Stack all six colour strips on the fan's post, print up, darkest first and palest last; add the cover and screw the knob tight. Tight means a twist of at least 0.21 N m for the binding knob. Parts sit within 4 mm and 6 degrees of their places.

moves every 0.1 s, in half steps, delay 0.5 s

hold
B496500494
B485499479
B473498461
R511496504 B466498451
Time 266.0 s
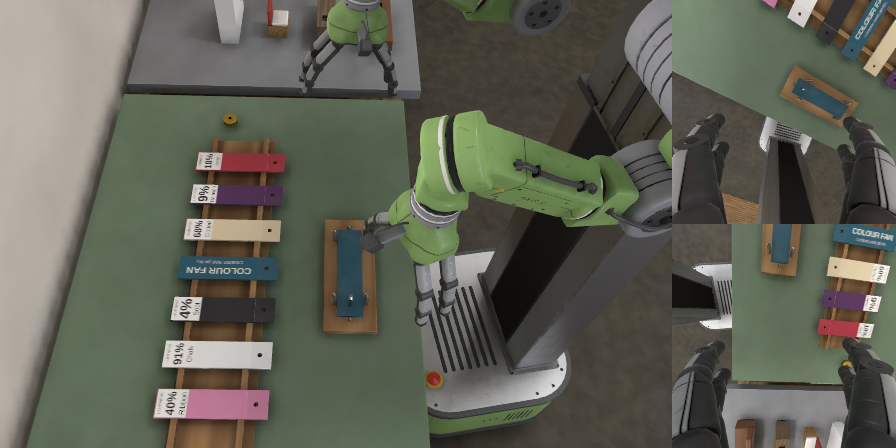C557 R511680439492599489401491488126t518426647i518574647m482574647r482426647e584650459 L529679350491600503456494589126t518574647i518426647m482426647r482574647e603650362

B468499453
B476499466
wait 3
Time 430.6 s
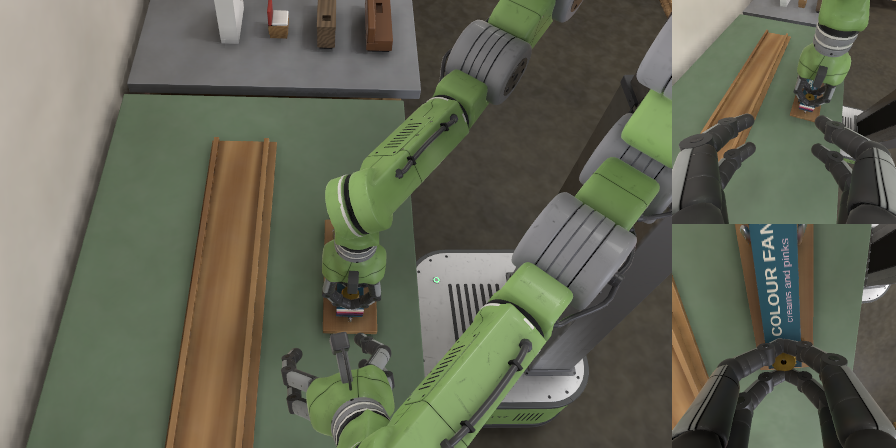C557 R513717358500600500599500484000t519496645i518503645m482504645r482498645e561648419 L504682317482570569597500525067t518542647i518459647m482458647r482542646e568634331

R502498502500608500500
R502496502500608500500
R502496502498610502500
R504496503498610502500
R504498503500608500500
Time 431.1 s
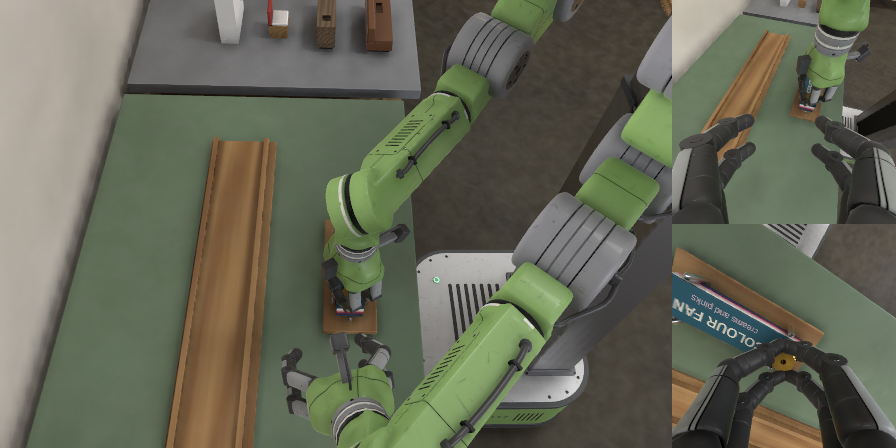C557 R513717358500600500543500410000t520496645i518503645m482503645r482498645e561645418 L504682317482570569597500525067t518542647i518459647m482458647r482542646e567634331

R502498502500608500500
R502498502500608500500
R502496502500608500500
R502496502500602500500
R502496502500566502500
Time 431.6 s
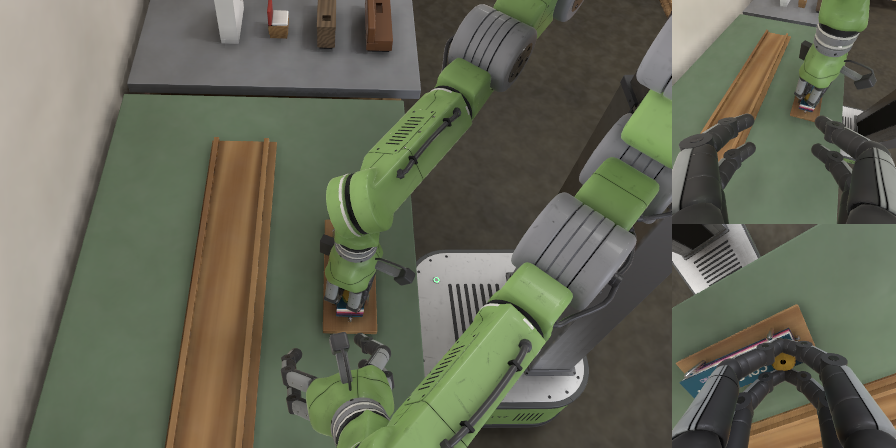C557 R513717358500600500450500413000t520496645i518502645m482503645r482498645e561642418 L504682317482570569597500525067t518542647i518459647m482458647r482542646e568634331

hold
R504498503498504500500t499507497i500489495m500490495r500511495
Rt499505498i500492496m500492496r500508496
R502496502500500500500
Rt499506498i500491496r500509496
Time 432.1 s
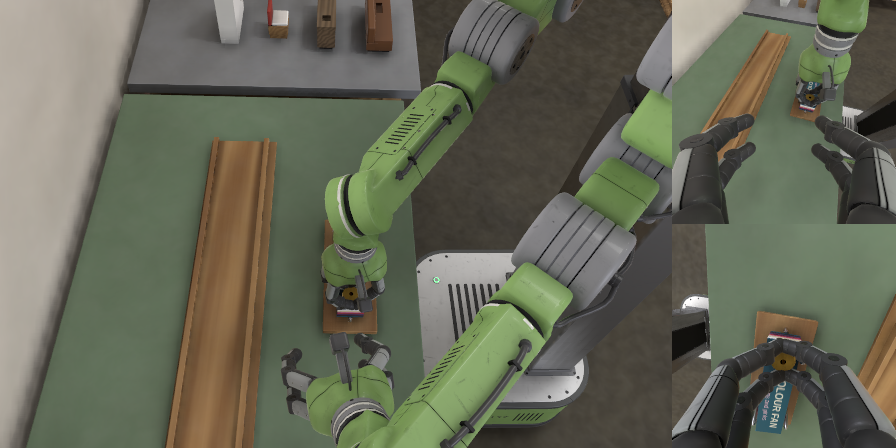C557 R513717358500600501400500496000t520496645i518502645m482504645r482498645e560636417 L504682317482570569597500525067t518542647i518459647m482458647r482542646e568634331

hold
hold
Rt499506497i500490495m500491496
Rm500490496r500510495
hold
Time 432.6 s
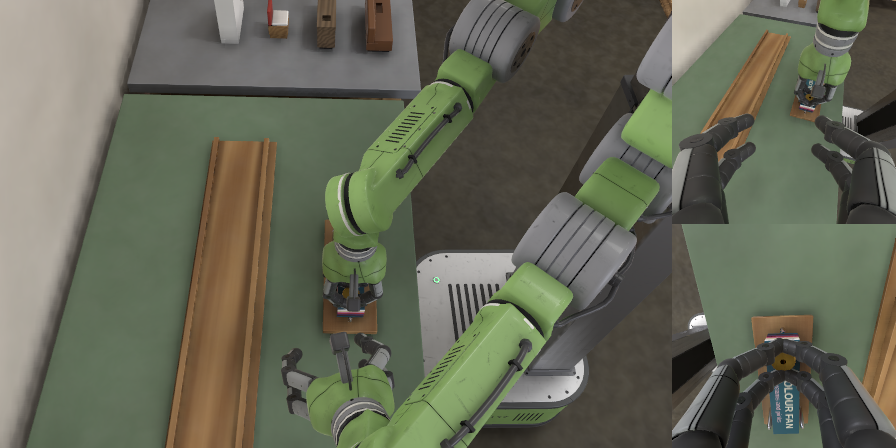C557 R513717358500600500400500501000t520496645i518503645m482504645r482498645e560636417 L504682317482570569597500525067t518542647i518459647m482458647r482542646e568634331

hold
hold
hold
Rm500491495r500509495
Rt499500499i500498498m500498498r500502498
Rt499491500i500509500m500509500r500491500
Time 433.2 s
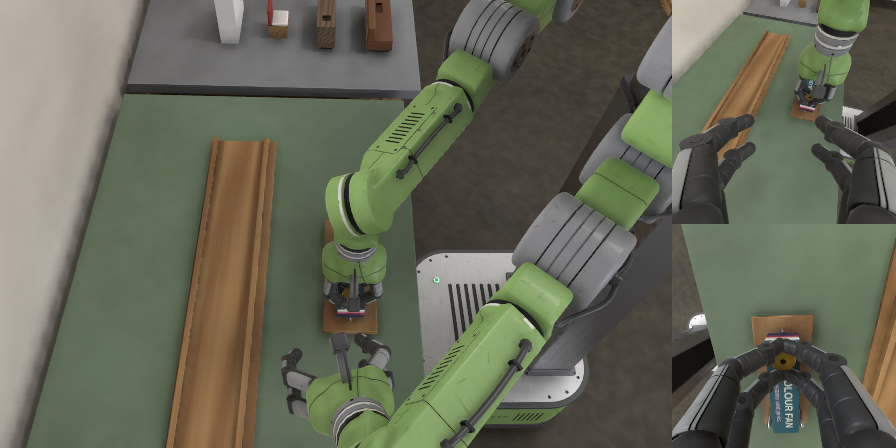C557 R513717358500600500400500501000t520496646i518503646m482503646r482497646e560636417 L504682317482570569597500525067t518542647i518459647m482458647r482542646e568634331

Rt499486501i500515501m500514501r500485501
Rt499486502i500516502m500516502r500484502
Ri500513501m500513502r500487501
Rt500498500i500505500m500505500r500495500
Ri500501500m500501500r500499500
R504498503500498500500t500501500i500498500m500498500r500502500
R504494503500488500500e500508500
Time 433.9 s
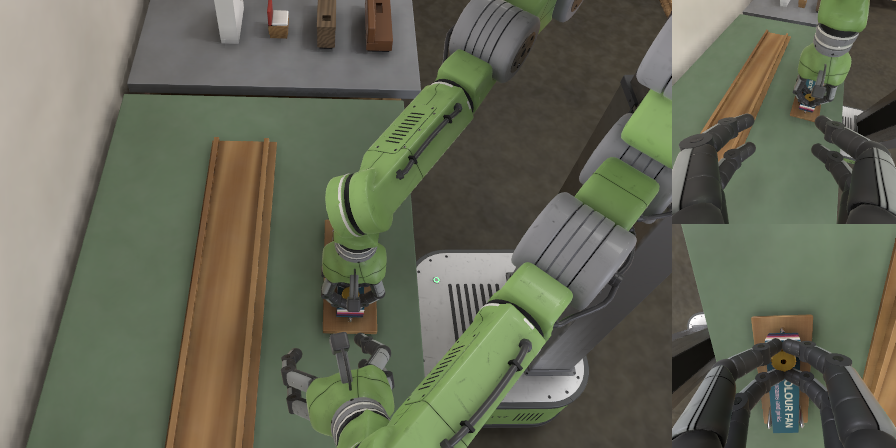C557 R513717358500600500400500501010t519486646i518512646m482512646r482488646e560636417 L504682317482570569597500525067t518542647i518459647m482458647r482542646e568634331

R504492503500470500500
R502494502500436500500
R502496502500408500500
R502500502500394500500
R504500503500392500500
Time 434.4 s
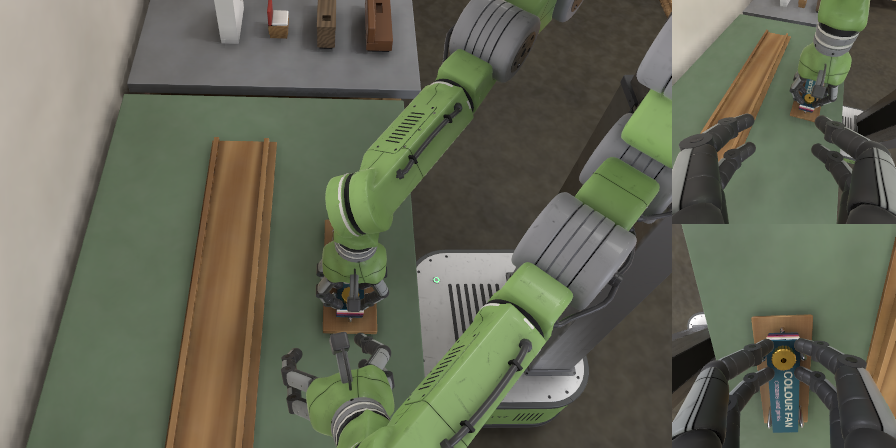C557 R513717358500600500400500501022t519481647i518519646m482519646r482481647e560636417 L504682317482570569597500525067t518542647i518459647m482458647r482542646e567634331

R502500502500392500500
R502498502500392500500
R502498502500390500500
R502498502500390500500
R504498503500390500500
